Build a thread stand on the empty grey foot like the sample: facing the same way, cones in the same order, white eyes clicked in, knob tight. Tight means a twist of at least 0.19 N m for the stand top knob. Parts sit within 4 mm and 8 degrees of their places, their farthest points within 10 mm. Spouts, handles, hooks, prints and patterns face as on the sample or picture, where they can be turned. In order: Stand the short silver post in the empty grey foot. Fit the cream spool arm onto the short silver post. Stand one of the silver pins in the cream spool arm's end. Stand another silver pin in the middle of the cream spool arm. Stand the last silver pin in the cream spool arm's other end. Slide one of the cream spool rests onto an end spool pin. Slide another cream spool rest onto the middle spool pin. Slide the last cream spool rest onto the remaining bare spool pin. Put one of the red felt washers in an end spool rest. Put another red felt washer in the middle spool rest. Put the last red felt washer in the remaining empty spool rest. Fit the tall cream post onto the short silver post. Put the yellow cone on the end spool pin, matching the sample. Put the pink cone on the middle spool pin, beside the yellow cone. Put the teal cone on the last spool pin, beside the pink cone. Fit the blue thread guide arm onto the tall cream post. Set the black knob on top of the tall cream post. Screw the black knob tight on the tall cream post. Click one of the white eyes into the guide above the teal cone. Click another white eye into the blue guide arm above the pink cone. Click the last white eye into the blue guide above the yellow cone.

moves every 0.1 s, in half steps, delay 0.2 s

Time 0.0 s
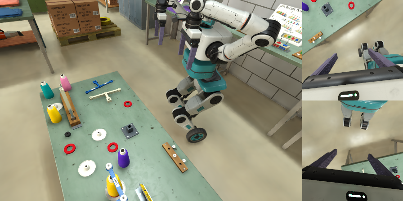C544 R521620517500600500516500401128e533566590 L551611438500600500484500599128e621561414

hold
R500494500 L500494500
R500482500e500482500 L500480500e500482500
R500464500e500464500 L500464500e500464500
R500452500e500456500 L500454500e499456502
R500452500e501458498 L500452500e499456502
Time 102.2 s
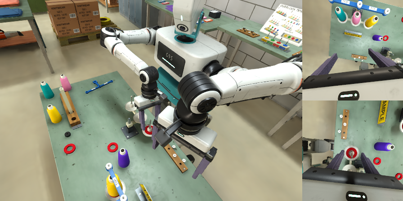C544 R509657369507598482413497452069e458584441 L525617306500600500421500562128e597550328

R425468477500514500500
R410512476500514500500
R410544476503514499500
R417558476503514499500
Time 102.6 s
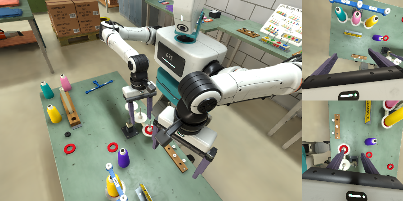C544 R494649365506598482408498461069e456583444 L525617306500600500421500562128e597550328

R423566477500514500500
R427570478499514502500
R430576480500514500500
R439582481500514500500
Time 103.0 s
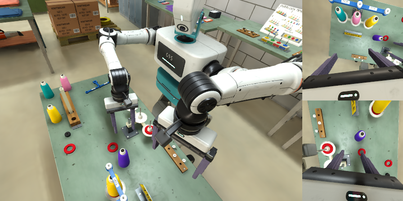C544 R476663360505598483404500471069e454592444 L525617306500600500421500562128e597550328

R450586485500514500500
R463584491499514502500
R479566493499510502500
R491542496
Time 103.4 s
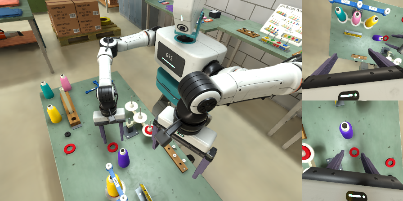C544 R465681356503598483402500482069e455602442 L525617306500600500421500562128e597550328

R498520499500502500500
hold
hold
hold
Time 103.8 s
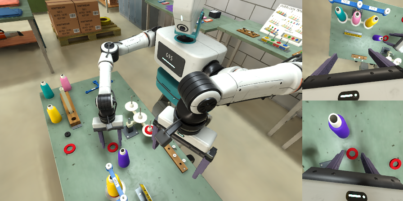C544 R464687356503599483401500484069e456606441 L525617306500600500421500562128e597550328

hold
R500510500
R500522500
R503526499
R503522499
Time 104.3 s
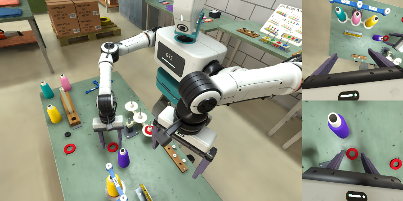C544 R464689356503599483401500484069e456607441 L525617306500600500421500562128e597550328

R500512500
hold
hold
R500500500499500502483
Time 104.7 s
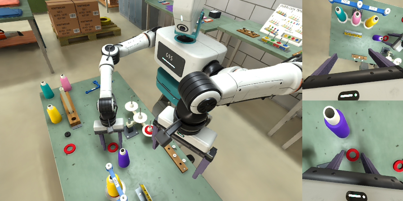C544 R464692356503598483401500484069e456608440 L525617306500600500421500562128e597550328

hold
R500500500
hold
hold
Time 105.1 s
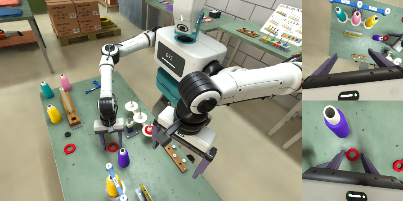C544 R464692356502598483401499484053e456608440 L525617306500600500421500562128e597550328

hold
hold
hold
hold
hold
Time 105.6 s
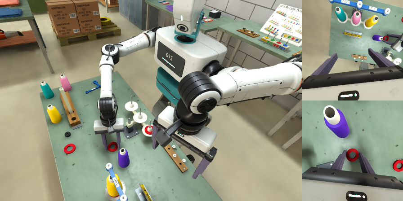C544 R464692356502598483401499484052e456608440 L525617306500600500421500562128e597550328

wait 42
R502480501500502500500
R505458504500504500500
R515432517500508500500
R527418529498510499500
R538412540498512499500
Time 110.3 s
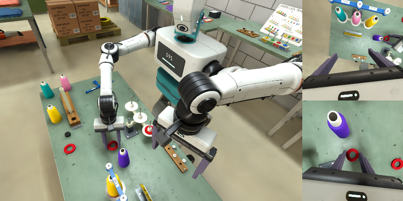C544 R465686357502598482401499486052e454603442 L525617306500600500421500562128e597550328

R543418546500512500500e484440532
R547422548500512500500e489440532
R550424551501512498500e493442532
R551426554501510498500e496448531
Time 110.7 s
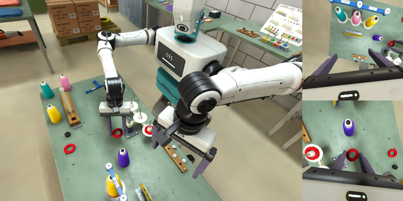C544 R473667365499598481400498495052e450590450 L525617306500600500421500562128e597550328

R553428555500510500500
R555432555500512500500
R558440559500512500500
R559464561501512498500
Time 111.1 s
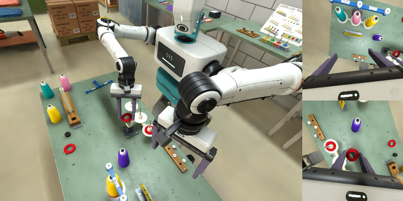C544 R484651377497598480400498504052e450578457 L525617306500600500421500562128e597550328

R558494559503510499500
R537532537503508499500
R514560512
R503570503501502498500
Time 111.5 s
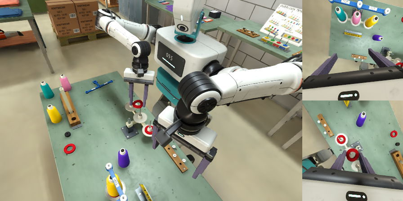C544 R496646390495598480401498512052e450574460 L525617306500600500421500562128e597550328

R502566501
R502554501
R500538500
R498520499
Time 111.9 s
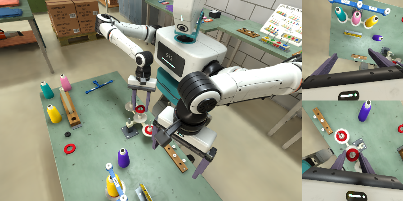C544 R497660391496598480401499514052e449581458 L525617306500600500421500562128e597550328

hold
hold
R500500500
hold
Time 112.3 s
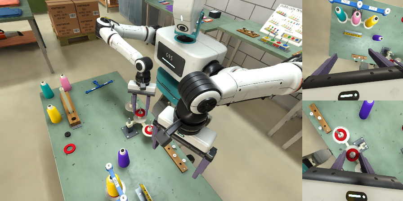C544 R497664391496598480401499514052e449583457 L525617306500600500421500562128e597550328

hold
R500504500
R501510498502500501500
R501514498e503498493
R500514500
R500518500
R500522500
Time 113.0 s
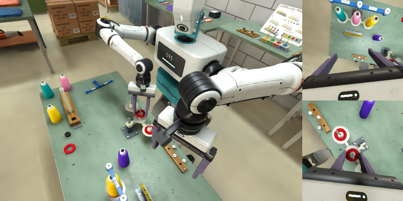C544 R497666391495598481401498514052e449583456 L525617306500600500421500562128e597550328

R499520497
R500516500499500502516
R500510500
hold
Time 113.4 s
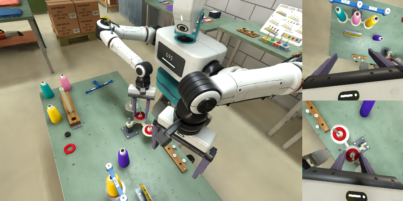C544 R497671390495598481401498514052e449585455 L525617306500600500421500562128e597550328

hold
hold
hold
hold
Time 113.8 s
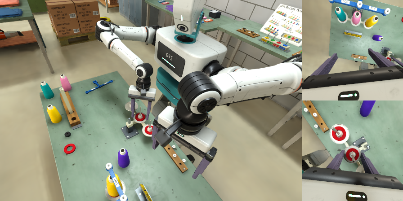C544 R497671390495598481401497514068e449585455 L525617306500600500421500562128e597550328

hold
R500480500
R498456499498502499500
R489430495496504500500
R479414489494504500500
R456416480494506500500
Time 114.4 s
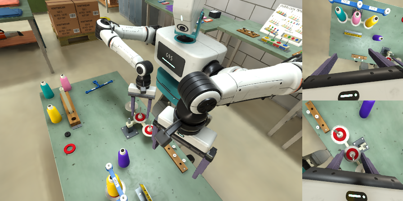C544 R496665390495598480401498515068e449581458 L525617306500600500421500562128e597550328

R436432471493506501500
R420460464493506501500
R409486460493506501503
R404508460493506501500e489520515
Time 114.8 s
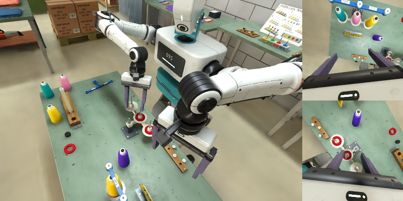C544 R486648385494596474402498519068e447577465 L525617306500600500421500562128e597550328

R407522459493504501500e491520511
R409530460492506503500e492526503
R410536460492506503500
R412540461492506503500
